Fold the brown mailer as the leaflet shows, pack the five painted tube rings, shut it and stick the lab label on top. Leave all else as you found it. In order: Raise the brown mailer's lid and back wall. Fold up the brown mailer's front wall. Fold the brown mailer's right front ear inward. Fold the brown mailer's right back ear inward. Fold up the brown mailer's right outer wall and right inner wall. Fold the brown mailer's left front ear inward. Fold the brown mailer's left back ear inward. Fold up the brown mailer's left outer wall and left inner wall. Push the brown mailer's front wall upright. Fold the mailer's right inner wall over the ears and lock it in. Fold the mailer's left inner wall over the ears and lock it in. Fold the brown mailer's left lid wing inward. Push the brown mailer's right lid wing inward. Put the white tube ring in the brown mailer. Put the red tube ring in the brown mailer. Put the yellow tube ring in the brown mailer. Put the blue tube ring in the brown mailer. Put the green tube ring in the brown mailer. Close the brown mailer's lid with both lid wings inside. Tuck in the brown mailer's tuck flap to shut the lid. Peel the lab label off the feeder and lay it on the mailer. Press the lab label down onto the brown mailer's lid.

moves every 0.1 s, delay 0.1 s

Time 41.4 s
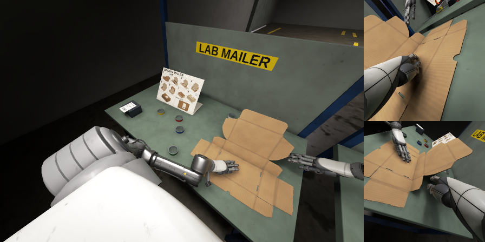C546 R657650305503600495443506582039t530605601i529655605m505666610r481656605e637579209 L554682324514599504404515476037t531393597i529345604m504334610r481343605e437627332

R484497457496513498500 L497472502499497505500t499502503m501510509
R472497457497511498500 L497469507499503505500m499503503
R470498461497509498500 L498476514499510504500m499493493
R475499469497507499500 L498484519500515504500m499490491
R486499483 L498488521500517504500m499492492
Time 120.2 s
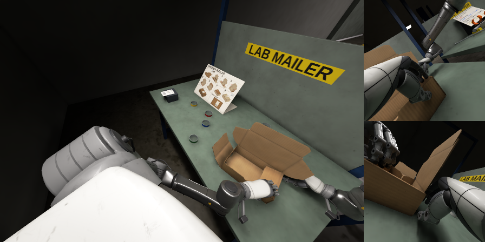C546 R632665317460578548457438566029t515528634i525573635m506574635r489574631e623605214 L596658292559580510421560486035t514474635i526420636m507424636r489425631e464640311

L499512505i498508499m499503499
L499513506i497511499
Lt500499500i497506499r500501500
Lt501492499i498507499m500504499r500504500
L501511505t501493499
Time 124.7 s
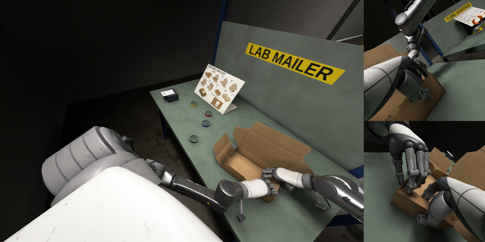C546 R613664304500600500431500572049t514522634i525586635m507587635r489583632e637580207 L595660293560579510422561486031t516467633i526412636m506428635r489429631e463640310

R502503498t500503500r500499499
R502504498t500503500
R502504498t500503500r500499500 Lt499499499
R502504498t500503500r499500500 Lt499499499
R502504498 Lt499499500
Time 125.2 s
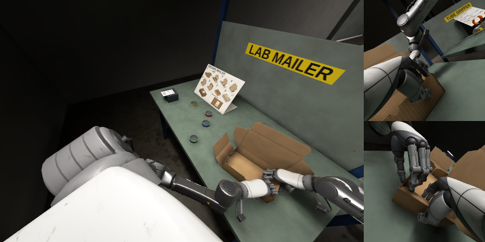C546 R614665303500600500431500572045t514526634i525587635m507587635r489583631e637580207 L595660293560579510422561486031t516467633i526412636m506428635r489429631e463640310

R502504498t500502500 Lt499499500
R502504498t500502500 Lt499499500
R502504498t500502500 Lt499499500
R502504498t500502500r501500500 Lt499499500
R502504498t500502500 Lt499499500
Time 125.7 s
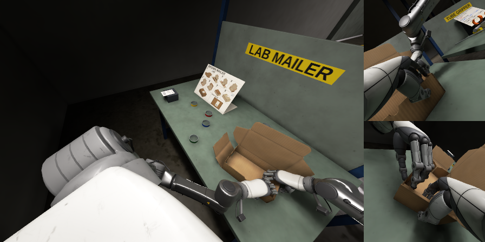C546 R615667302500600500431500572042t515529634i525587635m506587635r488584631e637581206 L595660293560579510422561486031t516467633i526412636m506428635r489429631e463640310

R501504499t500502500 L502506501
R500504499t500502500 L503504501
Rt500502500 L504502500t499499499
L504501500t500498499
Rt500502500 L504500500t500497499
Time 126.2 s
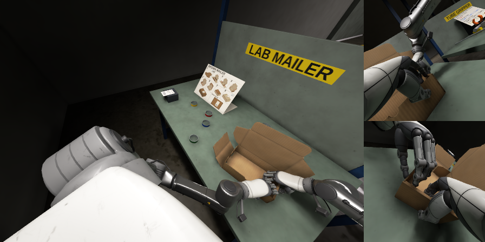C546 R616669301500600500431500572039t516532634i525587635m506587635r489585631e637582206 L596659293559580510421560485031t515469634i525415636m506428635r489429631e464640311

L502499499t500497499
L502498499t500497499
Rt500505498i500495500m500498500 L502497499500499501500t500496499
Rt502522491i499485498m500493499r500497500 L501497499t500496499
Rt504537483i498476496m500488498r500494499 Lt500496499
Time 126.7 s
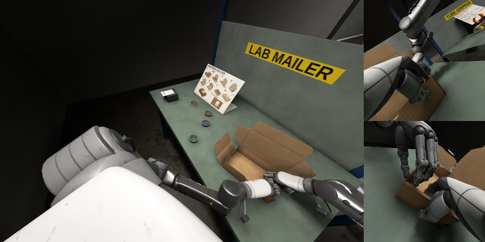C546 R615669301500600500431500572036t516534634i525585635m506587635r489585631e636582205 L597658292558581511421559484029t515470633i525421635m506428635r489429631e465640311

Rt505539481i498476495m500489498r500493499
R497498501t503533483i499478494m500490498r500494499
Rt503533483i499477494m500490498r500494499
Rt503534482m499489497 Lt500496500
Rt503534482i498478494r500495500 Lt500496500i500502500m500499500
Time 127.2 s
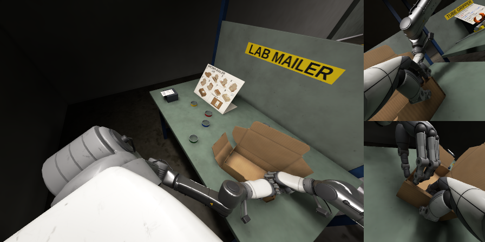C546 R615669301500600500431500572018t518543631i525577634m507579634r489579631e636582205 L597657292558581511421559484029t515471633i524423635m506428635r489429631e465640311

Rt502532483i498480494m500491498r500496500 Li500502500
Rt501525486i498482494m500492498r500496500 Lt500497499i500501500
Rt500526486m500491498r500495499 Lt500498499
Rt500527485i498481493m500491497r500495499 Lt500499500i501500500
Rt500528484i498481493m500491497r500495499 L500500500t500499500i501500500
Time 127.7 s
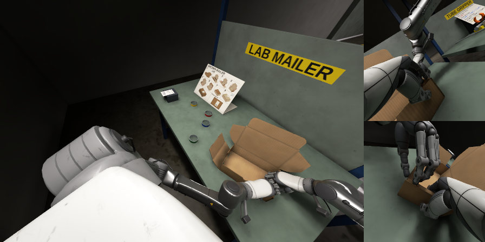C546 R615669301500600500431500572004t519551630i525570634m506572633r489575631e636582206 L597657292558581511421559484031t515472634i524422635m506427635r489429631e465640311

Rt500528484 L498494498501499500500t500499500i500501500
Rt500528484r500495499 L496487497501497501500t500499500i499500500
Rt499528484i498480492m499490497r500495499 L496484498502501503500t500501500i499499500m500499500r500499500
Rt499527485r500495499 L496485500503506506500t499505500i500496500m500494500r500493500
Rt499527485m500490497 L497489503505510509500t499509500i500493500m500491500r500488500e516479544
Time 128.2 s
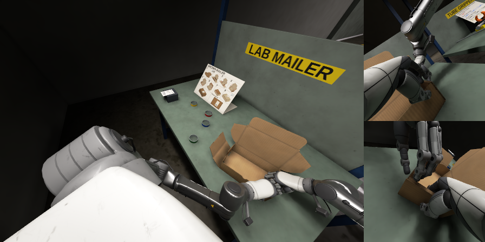C546 R615669301500600500431500572004t519551630i525570634m506572634r489574631e636582206 L596653292555582513419557486032t515472634i524422635m506426635r489428631e468638316

Rt499528484i497479492r500494498 L498493504505513510500t499508500i501493500m500491500r500489500
Rt498528484 L499494505506515511500t499506500i500497500
Rt498528484 L500494504506515511500
Rt498528484 L500494504506514511500i500502500
Rt497527485 L500494503505514511500
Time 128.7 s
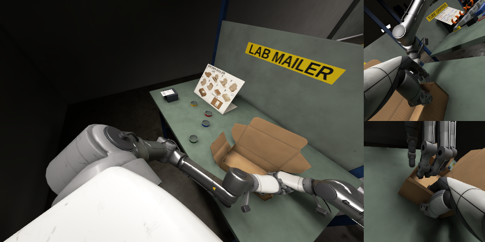C546 R615669301500600500431500572003t519551631i525570634m507572634r489573631e636582205 L595650293542590510410541511050t513482634i524415635m506416635r489416631e478623338

Rt497527485 L500493503505515511500
Rt497527485 L501493504505515512500
Rt497527485 L502494504505514512500
Rt496527485 L502494503505514511500
Rt496527485 L502493502505514511500
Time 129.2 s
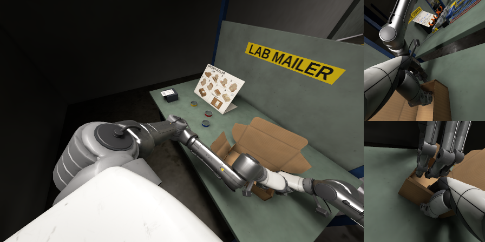C546 R615669301500600500431500572004t519551631i525570634m507572634r489573630e636582205 L596648295526596511410520538050t513482634i525417635m506416635r489416631e492601354

Rt496527485 L502494502505514511500e532448517
Rt495527485 L503498501505512509500
Rt495527485 L504503500504510507500
Rt495527485m500490496 L502504499502506505500
Rt495527485
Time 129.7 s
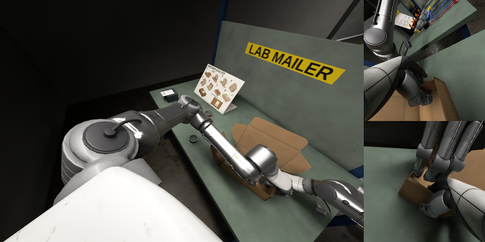C546 R615669301500600500431500572004t519551631i525570634m507571634r489573630e636582205 L597648296513598515418502558050t513482634i525417635m506416635r489416631e504583358

Rt495527485r500494498
Rt495527485m499490496
Rt495527485
Rt495527485
Rt495527485 L497502501
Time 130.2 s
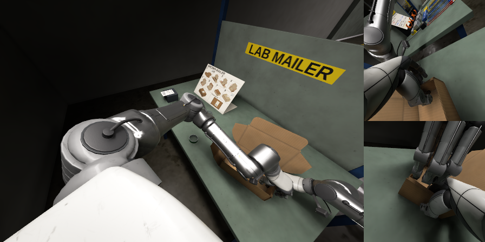C546 R615669301500600500431500572003t519551631i525570634m506571634r489572630e636582205 L597648296512598515419501558050t513482634i525417635m506416635r489416631e504582358

Rt495527485 L494507503500502500500
Rt495527485 L493510504500503500500
Rt495527485 L495510502
Rt495527485 L497510500
Rt495527485 L498511499
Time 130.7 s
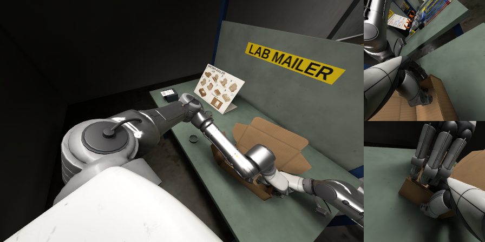C546 R615669301500600500431500572003t519551631i525570634m506571634r489572630e636582205 L596652297513598515420501560050t513482634i525417635m506416635r489416631e502584358

Rt495527485 L498512500
Rt495527485 Li501498501
Rt495527485
Rt495527485r500494498 Li502496502
Rt495527485 L497510502502500502500
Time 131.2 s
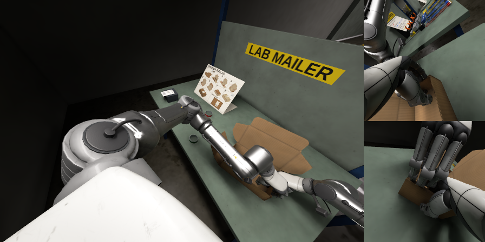C546 R615669301500600500431500572003t519551631i525570634m506571634r489572630e636582206 L596653297515598513420504560049t513482634i523419634m506416635r489416631e502586358

Rt497516493i499488497m500494498r500497499 L497511502i503495502
R498498501t500501500i500499500m500499500r500499500 Li503495502
Rt500499500i500501500m500501500r500501500 L497513501i503495502
R497499502
L497514501
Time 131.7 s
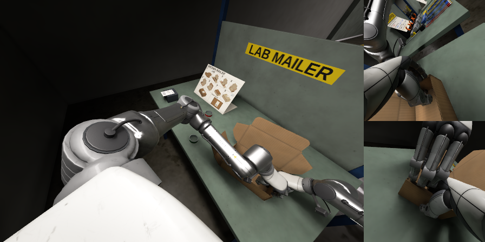C546 R615669301500600500431500572008t518547632i525571634m506572634r489572630e636582206 L597653297516598512421505561050t513482634i524417635m506416635r489416631e501586359

R498500502 Li503497501
R498499502
Rt501503499r500499500 L498510501m501499502
Rt501504498 Li502498500
Ri500499500m500499500 Li502498500
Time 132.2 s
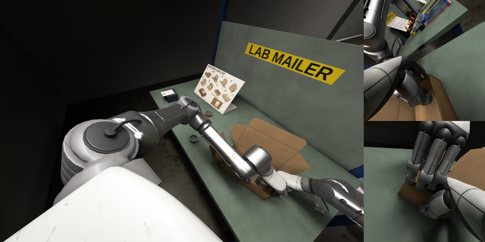C546 R614669302500600500431500572009t518547632i525571634m506572634r489573630e636582207 L596654297515598513421505561050t513482634i526415636m506418634r489416631e501587359

Rt501505498i500498500m500498500 Li501498500m501498503
hold
Rt501506498 Li501498500m500497503
Li500498500m500496503
Rt501507498
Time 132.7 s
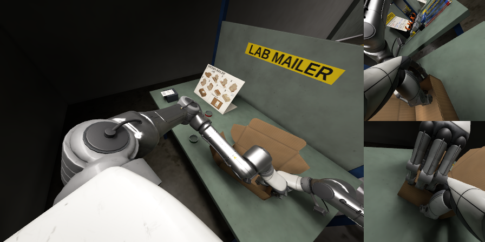C546 R614669302500600500431500572007t518547632i525570635m506571634r489572630e636582207 L597654297516598513421504561049t513482634i526416635m506418634r489416631e501587358

Rt501507497 Lm500495504
Ri500499499 Lm501494504
Rt500506498i499495499m500498500r500499501 L496504502t500503500i500495500m501490504r500497500
Rt502520490i498486496m500493498r500496501 L493491505m501489504
Rt504534480i498478492m500489496 L490478512499500503500i500496500m501489503
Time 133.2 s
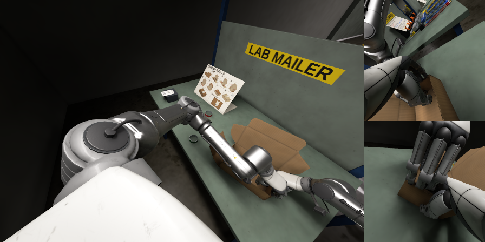C546 R614669302500600500431500572006t518547632i524569634m506570634r489572631e636582207 L596653298515598514420504561053t513484634i526412635m506415636r489414631e501585359

Rt504533479r500494498 L486469523496500502500i499500500m500497500
Rt504533480m499490496r500492498 L480469533493501502500i499502500m500504498
R498499499t504532481r500493498 L477473539490501501500m499506498e471452526
Rt504531481 L476477542489501501500e471448523
Rt503530483i497481493m500491497 L476480543490501501500e474446518
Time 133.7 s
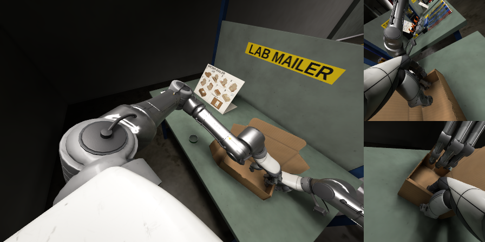C546 R614669302500600500431500572003t518549631i526568634m506569634r489570631e636582206 L587640311513599503421508561056t513485634i525413635m507412636r489413631e488565371

Rt503528484i497482493 L475482543492501501500e477446513
Rt503527485i497483494m500492497 L472485542494500500500e479446509
Rt503526486r500495498e499502503 L469488541495500500500e479453506
Rt502526486i498484494 L468491540497500499500e472472504
Rt502525486m500493497e500500503 L467492538498500499500e463495504
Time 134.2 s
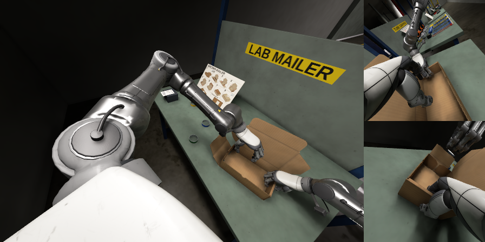C546 R614669302500600500431500572004t518549631i524568634m507569634r489570631e636582206 L573632333513599491422516560056t513485634i525413635m506413636r489413631e473542376

Rt502524487 L466494537498500499500e457509503
Rt502524487 L466494538e456515501
Rt502525487 L466496538499501499500e459516499
Rt502525486 L465498538498501498500e461516497
Rt502525486 L465502538497502497500e467517496
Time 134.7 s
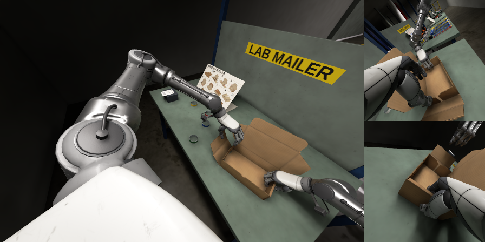C546 R614669302500600500431500572004t518549631i524568634m507569634r489569631e636582206 L557630353517598488423520560056t513485634i525413635m506413636r489413631e450547376

Rt502525486 L465509537496502497500
Rt502525486 L465514535496503496500
Rt502526486 L469522529496503496500
Rt502526486 L479533519497502497500
Rt502526486 L493539506498501498500e508529497
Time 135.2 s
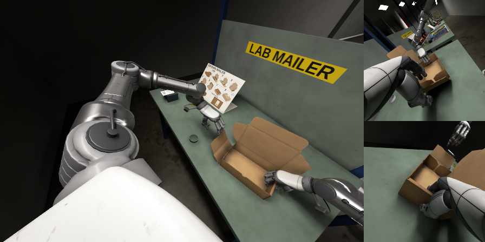C546 R614668302500600500431500572004t518549631i524568634m507569634r489569631e636581206 L540636370523596481427530562056t513485634i525413635m506413636r489413631e439559373

Rt502525486 L505536494
Rt502525486 L514523486
Rt502525486 L519506480
Rt502526486 L522495477
Rt502526486 L523494477499500499500e518501503
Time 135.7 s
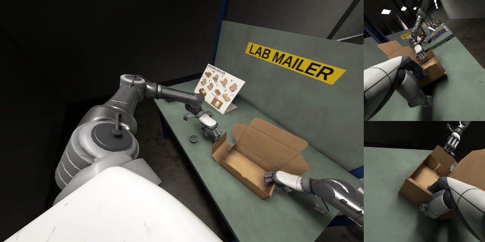C546 R614669302500600500431500572004t518548631i524568634m507569634r489569631e636582206 L545649366524595479428532562055t513485634i525413635m506414635r489413631e445567373

Rt502526486m499493497 L524496477497500497500m500499500e517507501
Rt502526486 L523499478496500495500m500499500e515514499
Rt502526486 L523501477495500494500e514519497
Rt502526486 L522502478494500493500e513523495
Rt502526486 L521500479495500494500e514519496
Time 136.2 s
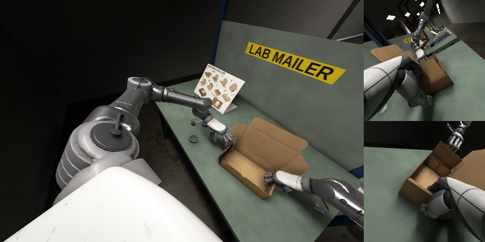C546 R614669302500600500431500572004t518549631i524568634m506569634r489569631e636582206 L557648354531591473431541559056t513485634i525413635m506413635r489413631e451574372

Rt502526486i498483494 L519498480
Rt502526486 L518499482
Rt502526486 L516505483502500501500
Rt502526486 L513512486503500503500i501498500m500501500
Rt502526486 L510515489505500505500i501497500
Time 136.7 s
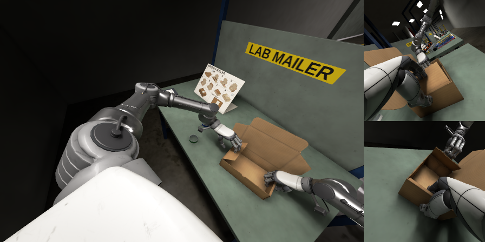C546 R614669302500600500431500572004t518548631i524568634m506569634r489569631e636582206 L567650346533590471432544558055t513485634i524415635m506413635r489413631e459576372

Rt502526486 L508515491507500508500
Rt502526486 L506512493510500511500e536468507
Rt502526486 L505511494513500514500i500500501m500499500e544457506
Rt502526486 L503511496514500515500i500501500e552452502
Rt502526486 L502513496513500514500e557454496
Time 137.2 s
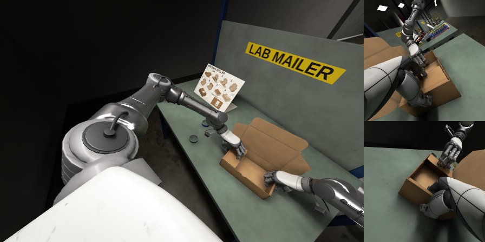C546 R614669302500600500431500572004t518549631i524568634m506569634r489569631e636582206 L570658342516598485426522564056t513485634i525412636m506414635r489413631e477561374

Rt502525486 L501517498512500513500m500499501
Rt501525486 L500515499510500510500
Rt501525486 L499508500
Rt501526486 L498502500502500502500
Rt501526486m500492497
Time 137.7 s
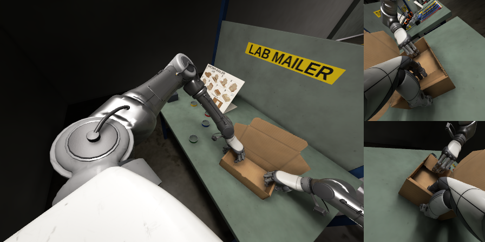C546 R614669302499600500431500572004t518549631i524568634m506569634r489569631e635582206 L570664343500600500424500565056t513485634i525414635m506412636r489413631e495548371

Rt501526486 L498500500m501502500
Rt501526486
Rt501525486
Rt500515493i499490497m500496498r500498499 L499500499500501500500t500497500i500503500m500501499r500503500
Rt500501500i500499500m500499500r500499500 L500500500500504500500t501495500i500505500r500505500
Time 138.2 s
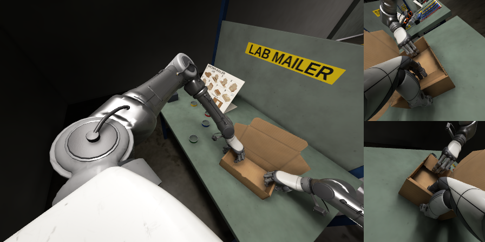C546 R614669302500600500431500572004t518549631i524568635m506569634r489569631e636582206 L570664343500600500425500566055t513485634i525414635m507412636r489413631e495548370

Rt500499500i500501500m500501500r500501500 L500500502500505500500r500505500
L500500503500504500500t501496500i500499500r500505500
Rt500500499i500501500m500501500r500501500 L500500504t501496500r499500500
Rt500499500m500501500r500501500 L500502504t500495500i499504500m500501501r500501500
Rt499496500i500504500m500504500r500504500 L500502504t500495499m500502500
